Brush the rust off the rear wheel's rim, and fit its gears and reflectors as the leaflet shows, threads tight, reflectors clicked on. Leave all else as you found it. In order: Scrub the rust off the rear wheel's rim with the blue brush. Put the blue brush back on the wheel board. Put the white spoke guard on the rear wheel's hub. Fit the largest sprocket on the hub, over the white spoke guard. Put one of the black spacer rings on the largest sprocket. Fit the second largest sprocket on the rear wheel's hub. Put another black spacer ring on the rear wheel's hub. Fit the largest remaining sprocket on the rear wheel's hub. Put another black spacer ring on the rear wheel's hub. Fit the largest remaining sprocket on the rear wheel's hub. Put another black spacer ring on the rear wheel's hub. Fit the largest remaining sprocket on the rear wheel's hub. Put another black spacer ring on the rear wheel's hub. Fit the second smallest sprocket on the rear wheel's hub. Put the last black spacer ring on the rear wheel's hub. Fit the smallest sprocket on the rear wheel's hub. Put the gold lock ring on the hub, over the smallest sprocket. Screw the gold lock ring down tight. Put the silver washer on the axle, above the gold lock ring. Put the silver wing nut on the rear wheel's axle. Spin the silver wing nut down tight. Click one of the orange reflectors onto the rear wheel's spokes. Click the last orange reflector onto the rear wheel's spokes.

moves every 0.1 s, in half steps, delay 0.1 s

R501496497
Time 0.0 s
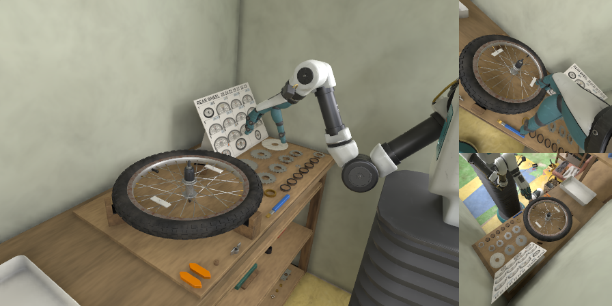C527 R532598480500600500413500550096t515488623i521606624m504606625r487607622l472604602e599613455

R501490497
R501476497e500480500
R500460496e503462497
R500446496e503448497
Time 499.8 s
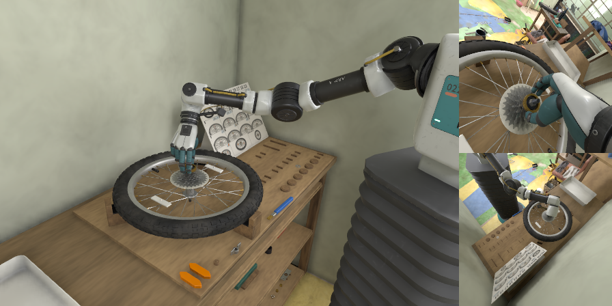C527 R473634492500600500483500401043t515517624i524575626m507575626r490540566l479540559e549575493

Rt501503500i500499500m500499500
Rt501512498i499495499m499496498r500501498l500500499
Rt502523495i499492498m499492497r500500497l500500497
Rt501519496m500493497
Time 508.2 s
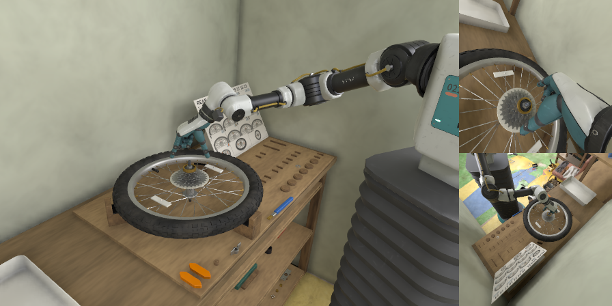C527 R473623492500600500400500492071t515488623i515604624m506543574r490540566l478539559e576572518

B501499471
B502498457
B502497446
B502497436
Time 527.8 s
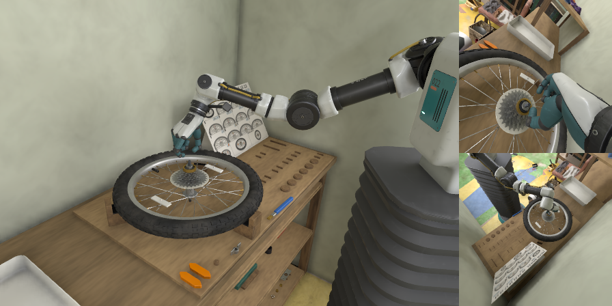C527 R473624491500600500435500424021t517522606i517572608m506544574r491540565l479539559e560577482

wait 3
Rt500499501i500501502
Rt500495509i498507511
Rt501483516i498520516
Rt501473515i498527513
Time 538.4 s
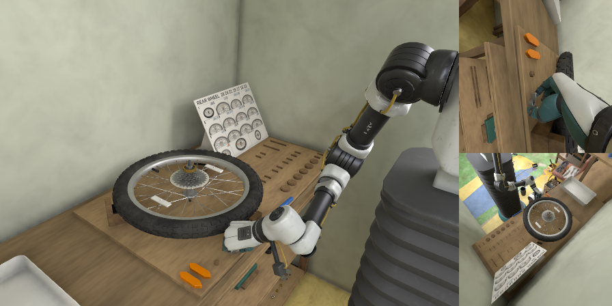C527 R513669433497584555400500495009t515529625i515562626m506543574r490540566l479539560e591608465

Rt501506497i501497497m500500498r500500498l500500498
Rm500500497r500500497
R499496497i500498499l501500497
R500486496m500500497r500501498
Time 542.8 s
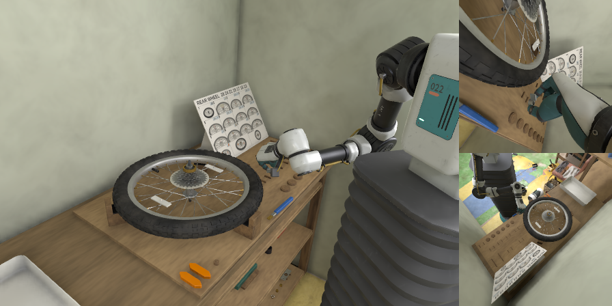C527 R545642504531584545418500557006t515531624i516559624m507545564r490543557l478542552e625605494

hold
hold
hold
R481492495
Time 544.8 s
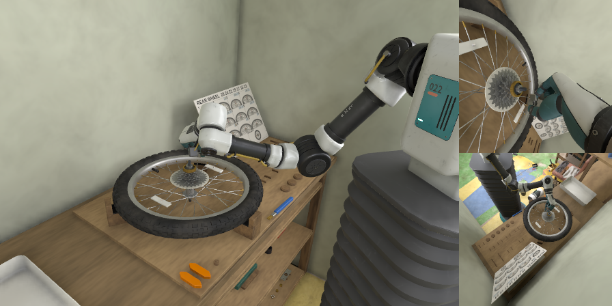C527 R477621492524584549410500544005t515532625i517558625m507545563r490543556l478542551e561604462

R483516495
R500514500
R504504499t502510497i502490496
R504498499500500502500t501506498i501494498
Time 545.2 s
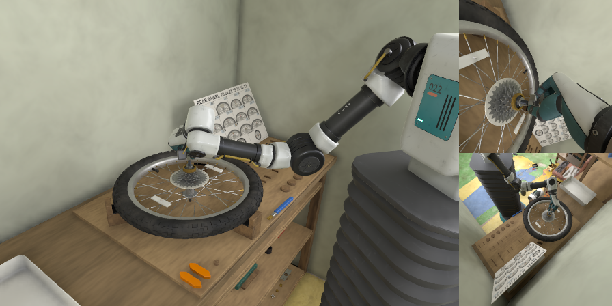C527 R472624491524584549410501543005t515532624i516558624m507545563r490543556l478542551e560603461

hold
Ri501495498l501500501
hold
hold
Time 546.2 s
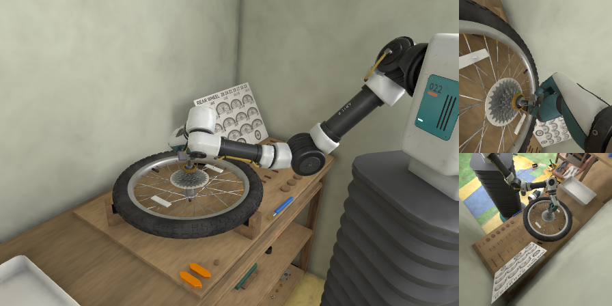C527 R472624491523584549410500543006t515531624i516559624m507545563r490543556l478542551e560604461

R506494499
hold
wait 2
R500502498500500498500
R497506496499500496500
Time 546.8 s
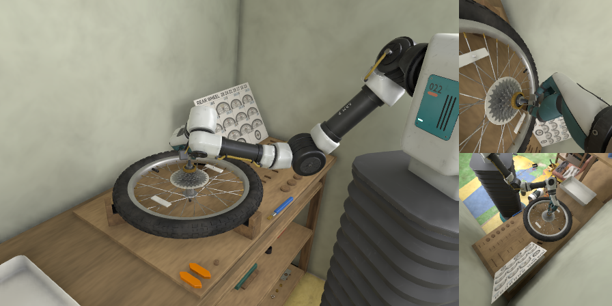C527 R473624491524584549410500543006t515531624i516559624m507545563r490543556l478542551e560604461

R499508496
R502506498
R504506497
R504506497
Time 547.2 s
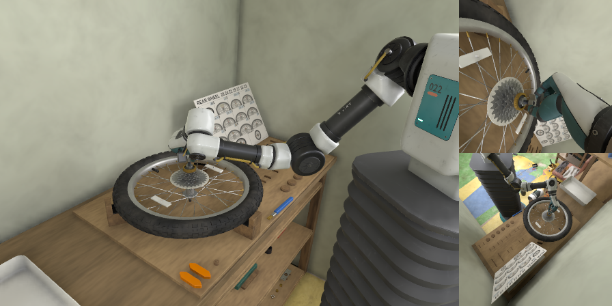C527 R472626491525584549410502543006t515531624i516559624m507545563r490543556l478542551e560603460

R502510498
R502512498
R504508497
hold
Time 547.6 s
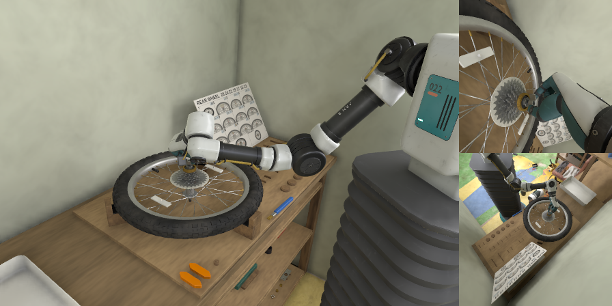C527 R472629491525584549410502543006t514531624i516559624m507545563r490543556l478542551e560604460

Rt502507499i501492498
Rt502506499i500493498
R502496498500502500500t502508498i501491497
R502496500502516500500t502509498
R502496502502530500500t502508498
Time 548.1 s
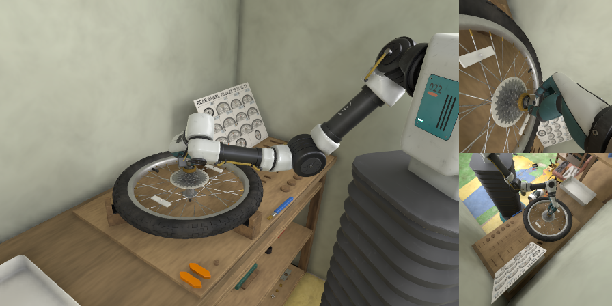C527 R472629491526584549410502544005t515532624i516559624m507545563r490543556l478542551e559603459

R500496502500538500500t502509498i501490497
R500496502500538500500t503511497i502488496
R500494502500538500500t503509498i502491497
R503496504500538500500t503508498l500500499
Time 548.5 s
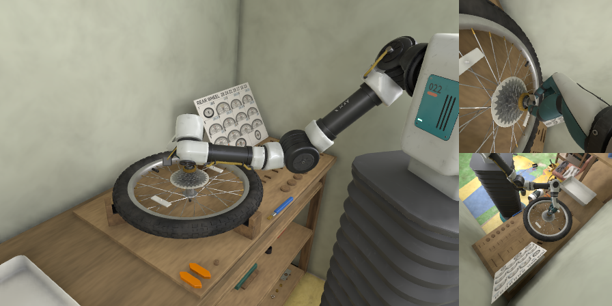C527 R472629491538583540425502566005t514532624i516558624m507545563r490543556l478542551e551597456

R503496504500538500500t503510497i501490496
R500496502500538500500t503512496i501488496
R500496502500538500500t503515495i502486495
R502496502500536500500t502512496i502489496
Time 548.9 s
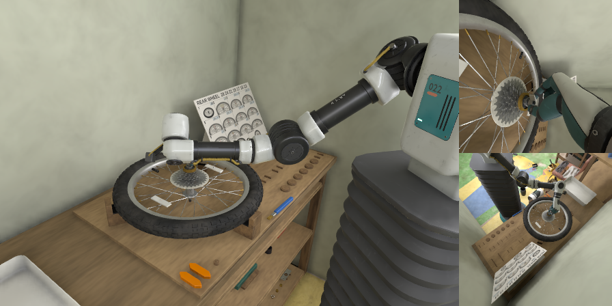C527 R472629492548583528446502584005t515532624i516558624m507545563r490543556l478542550e542587453

R504496501500522500500t501504499i501496499
R504496499500508500500t500499500i499501500
Rt500497500i499503500
Rt500495500i499505500
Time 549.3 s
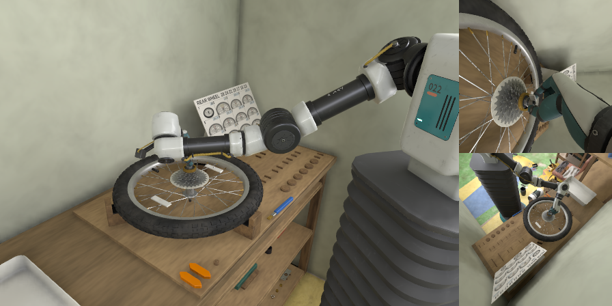C527 R472629492551583521458502591007t514530624i516560624m507545563r490543556l478542550e538582452

Rt501493500i500509500m500498503r500498504l501498502
Rt501495500i500508501m500499507r500499504l501498505
Ri500505501m500500506r500498507l500499504
R502494500500500502500t500495500i500506501m500500506l500499506
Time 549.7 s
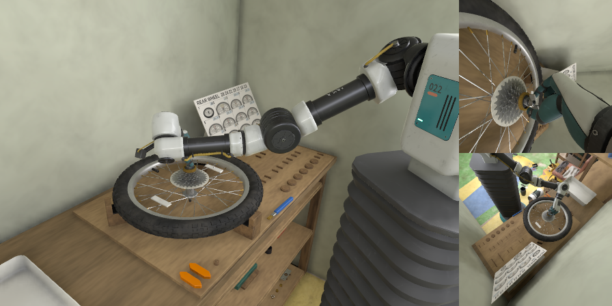C527 R472629492551583521458502591017t515524624i516569625m507543568r490541559l478540554e538582452

R504492499496500513500t500486500i500514500m500500502r500500504
R508492501490500522500m500500502r500500502l501499504
R513492502487500529500m500500503r500500502
R510490500487500531500
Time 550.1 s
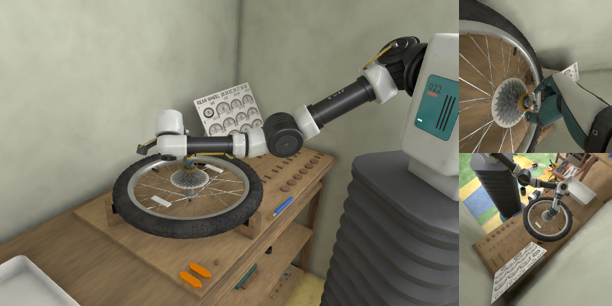C527 R472629492542589517458502591036t515512624i515582625m507544571r490541564l478539559e545590456

R510490500487502531500r500500501
R508492501487502531500r500500501
R508492501487500531500
R508492501487500531500
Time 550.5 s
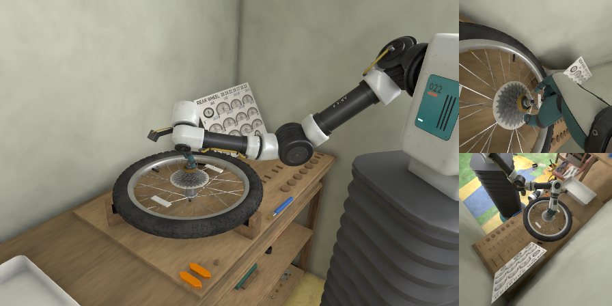C527 R473628492520598509458501591038t515510624i515583625m507543574r490541566l479539559e554599463

R508492499487500529500
R508494499488496525500
R506494499492470514500
R504496499497440505500
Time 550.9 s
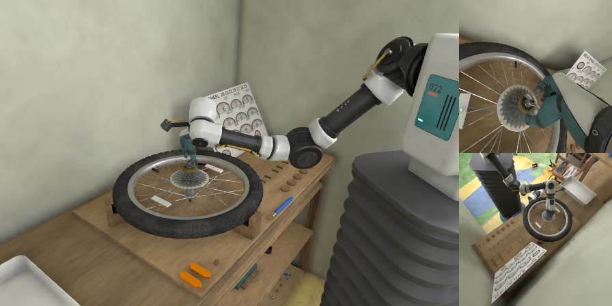C527 R474627492501600500455500589038t515510624i515583625m507543574r490541566l479539559e563603471

R502496500500414500500
R502496500500398500500
R502496500500390500500
R504496497498392500500
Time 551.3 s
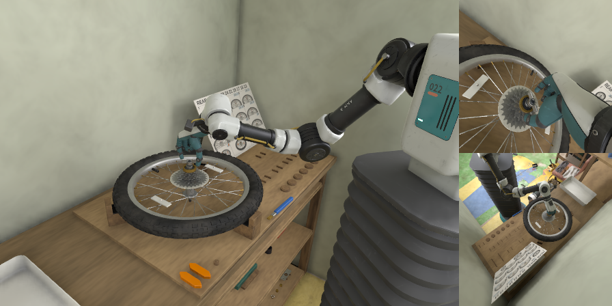C527 R474627492501600501410500544038t515510624i516583625m507543574r490541566l479539559e574601491

R502496498498398500500
R502494498498406500500
R500494498498412502500
R500496500498418502500
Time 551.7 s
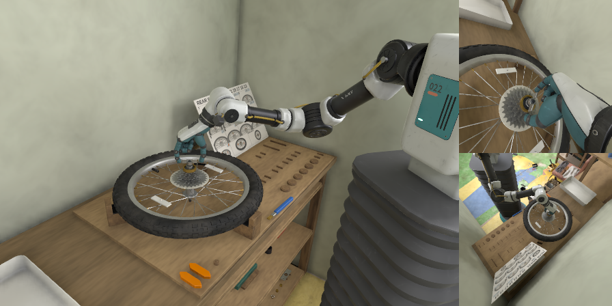C527 R474627492501600501403501474038t515510624i516583625m507543574r490541566l479539559e575589506

R500496500498442500500
R500494500498474500500
hold
hold
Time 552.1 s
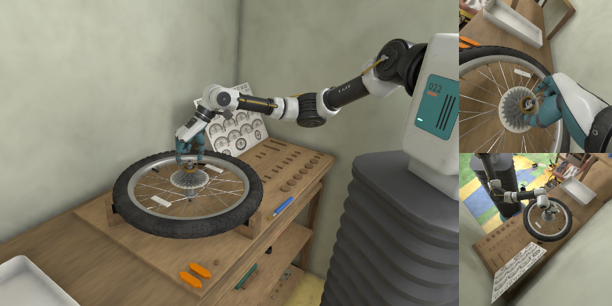C527 R474627492500600500418500443038t515510624i515583625m507543574r490541566l479539559e572586507

R502498500500500500500
R502498498
R502498498t500505500i500495500
R506496501t500506500i500494500
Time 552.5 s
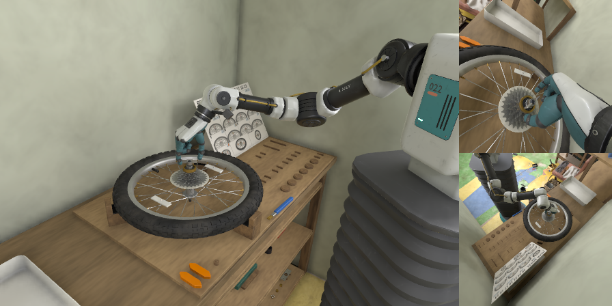C527 R474627492500600500418500443038t515510624i515583625m507543574r490541566l479539559e572586507

R511496506t500504500i500496500
R513496506t500508499i500493499m500500499r500500499l500500499
R509496506t499500500i500499500m499500500r500499500l500501500
R504496509t500499500i500501500
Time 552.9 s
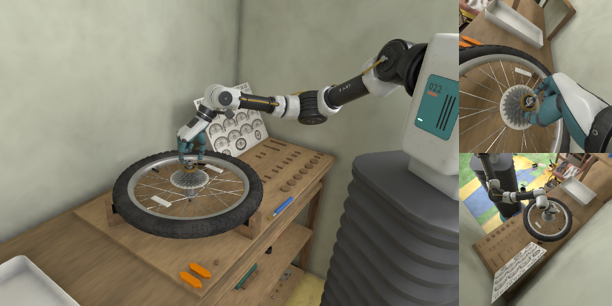C527 R475627493500600500418500443027t515518624i516575625m507543574r490540566l479539559e574584510

R499498516m500500501r500500501l500500501
R500498524i499502500
R506496533i499502500
R516496532i498501500
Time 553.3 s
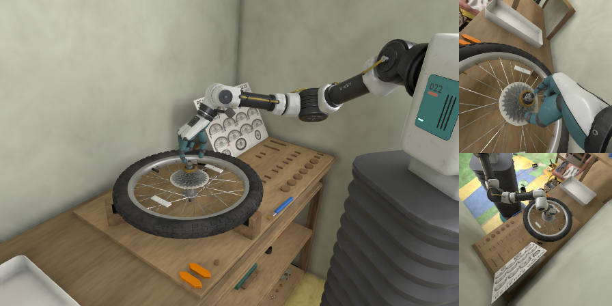C527 R476627497500600500418500443031t515515624i516579625m506543574r490540566l478539560e574582512

R527498526
R535498514i499496500
R539496501
R536496485i501494500
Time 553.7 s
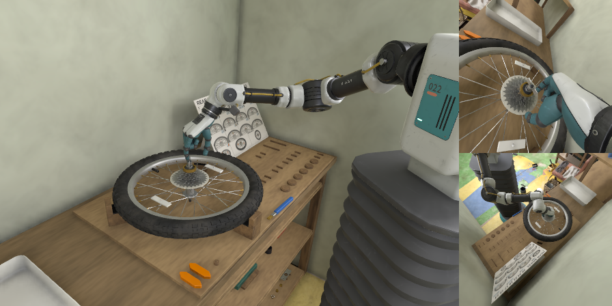C527 R480627502500600500418500443033t515515624i514583625m506543574r490540566l478539560e580573520

R529496472i501493500
R517496462i502493500
R505496460
R489498463
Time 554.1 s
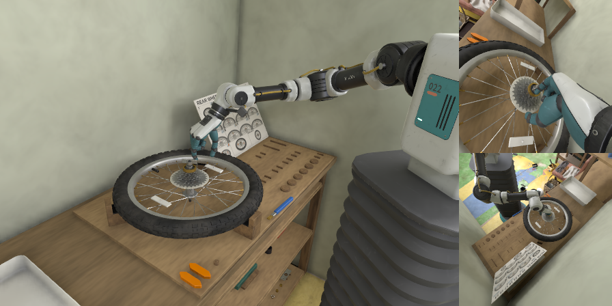C527 R485627496500600500418500443029t515515624i514575625m506543574r490540566l478539560e583572522

R476498470i501501500
R468498481i501503501
R466498494i500505501
R467498506i500506501
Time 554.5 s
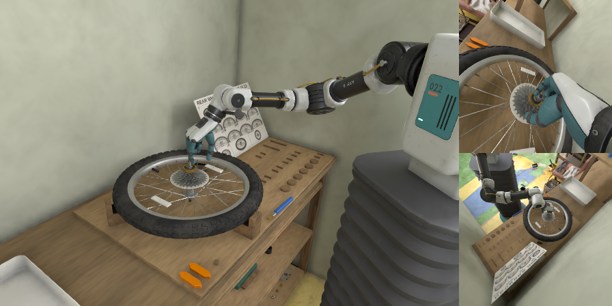C527 R480627492500600500418500443028t515515624i516573625m506543574r490540566l478539560e578582514

R473498517i499507500
R483498530i499507500
R494498536
R507496535500498500500i498504500
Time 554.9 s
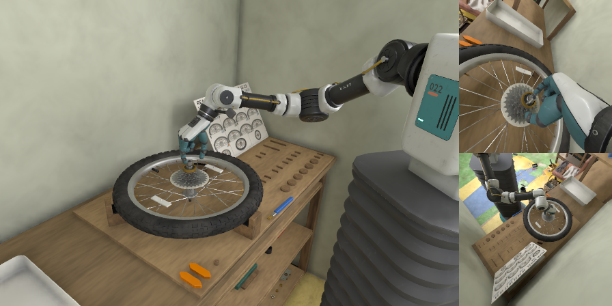C527 R476627496500600500418500443032t515515624i516580626m506543574r490540566l478539560e574582512

R520496531i498500500
R533496522
R538496509i499495499
R537496493502500500500i500493499
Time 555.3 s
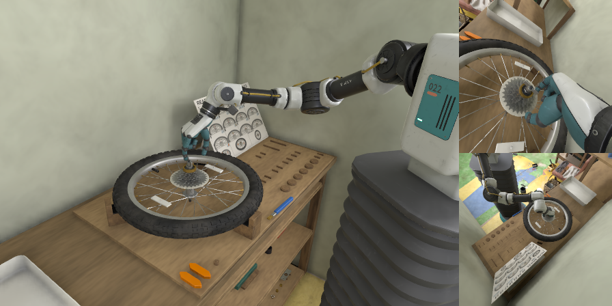C527 R479627501500600500419500442035t515515624i514585626m506543574r490540566l478539560e579575519

R535496479502498500500i501492499
R525496469i502492500
R514498463
R499498462498496500500i502496500
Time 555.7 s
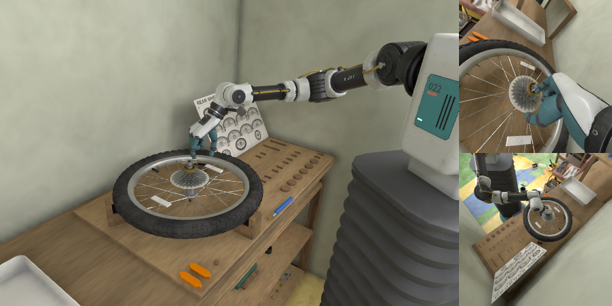C527 R485627498500600501419500441030t515515624i514577625m506543574r490540566l478539560e583571522

R486498466i502499500
R473498476500496500500i501501501
R465498486i501504501
R464498501502496500500i500506501
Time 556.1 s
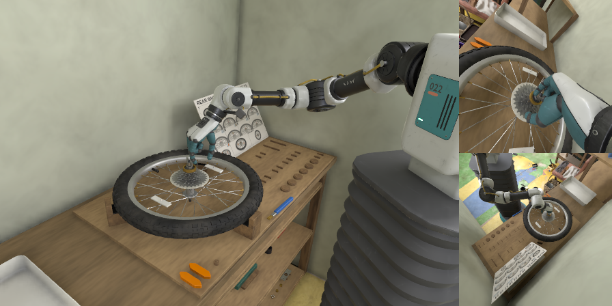C527 R481627492500600500420499439028t515515624i516572625m506543574r490540566l478539560e578581515

R468498514502496500500i499507501
R476498525500496500500i499508501
R488496533500496500500i498507500
R501496536500496500500
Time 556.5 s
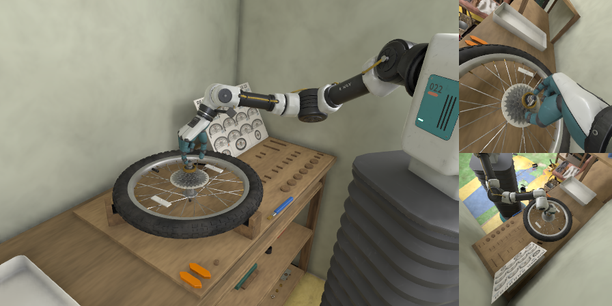C527 R475627495500600499422500437031t515515624i516579626m506543574r490540566l478539560e572583510

R513496536502496500500
R525496528502496500500
R534496518502494502500i499496500
R537496503500494502500i499494500
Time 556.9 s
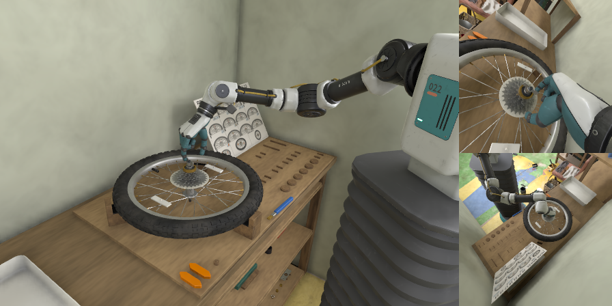C527 R478627501500600500425500434034t515515624i515585625m506543574r490540566l478539560e575577516

R537496491500494500500i500492500
R531496478500492498500i501490500
R521496468500490498500i502491500
R505498462500490500500
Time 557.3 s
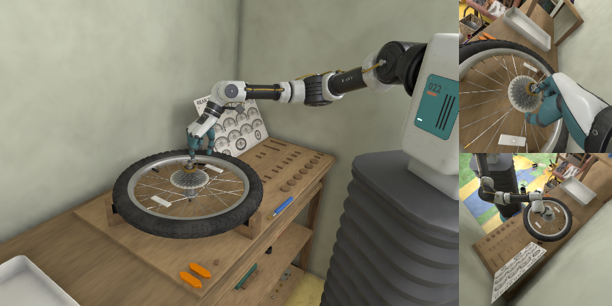C527 R484627500500600500428500430031t515515624i513578625m506543574r490540566l478539560e579573520

R491498463500490500500i502498500
R476498472500490500500i502501500
R468498481500490500500i501503500
R463498497500488500500i500505500
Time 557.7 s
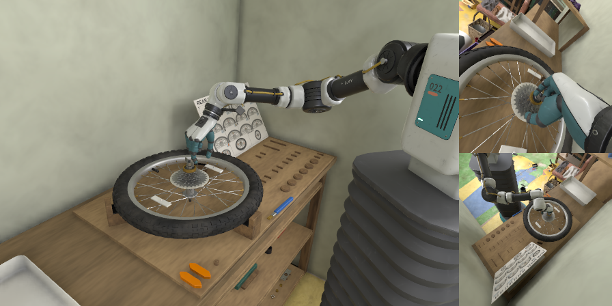C527 R481627494500600500433500425028t515515624i516572625m506543574r490540566l478539560e574581513

R463498509500486500500i500506500
R467496520502486500500i499507500
R477496529502486500500i499507500
R490496536500486500500i498506500
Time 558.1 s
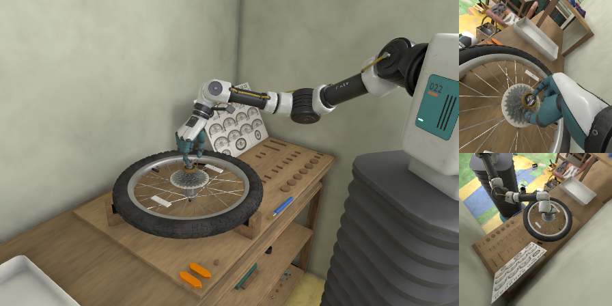C527 R474627496500600500441500419031t515515624i517578625m506543574r490540566l478539560e563582504

R503496538500486502500
R516496534502484502500i498499501
R523496526502486500500
R519496515502492500500i499494501
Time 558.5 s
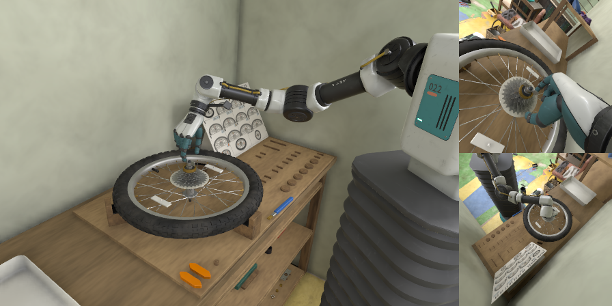C527 R475627503500600500451500413035t515515624i514586625m506543574r490540566l478539560e561579505

Ri501491500
Ri501491500
R506496501500500500500i502491499
Ri502492499
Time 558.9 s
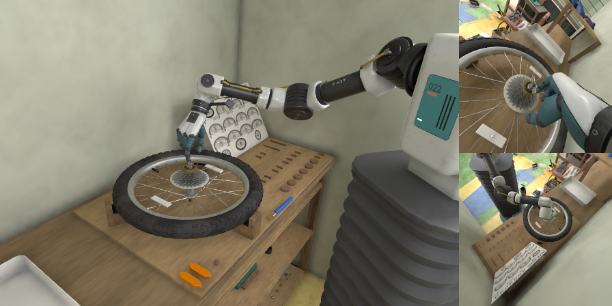C527 R476627504500600500453500412032t515515624i514581626m506543574r490540566l478539560e562579506

hold
Ri501495500
R516496497500492500500i501497500
R527496493500484500500
